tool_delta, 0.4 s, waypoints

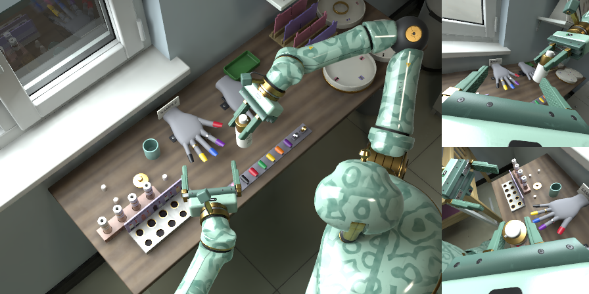R 3 1201 715, -60 67 -43, -52 9 85, 38. L -71 1199 599, -10 17 98, 99 1 10, 110. Base. Camera 2164, -3 88 48, 100 4 0

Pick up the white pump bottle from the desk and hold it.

R585487543509503494490 L500500500500500500500 B500500500
